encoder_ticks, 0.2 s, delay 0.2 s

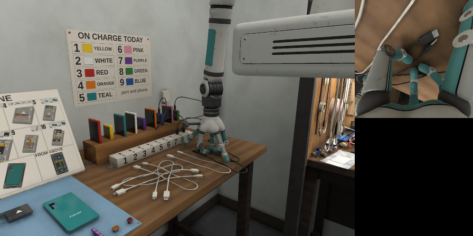R joints 24 62 108 1 10 75, 461 -179 7, 0 0 -100, -16 -99 0, 21, tips 0 -19 133, 113 -36 129, 11 15 133, -10 15 132, -113 -37 129. Torso joints 851. Base. Camera -31 560 354, 65 -72 -23, -74 -67 -1
2322,2751,3278,2055,2164,2896,21,0,-19,133,113,-36,129,11,15,133,-10,15,132,-113,-37,129,851,0,0,2048

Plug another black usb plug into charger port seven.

2322,2767,3268,2056,2158,2895,20,0,-18,133,113,-36,129,11,15,133,-11,14,132,-113,-37,129,850,0,0,2048
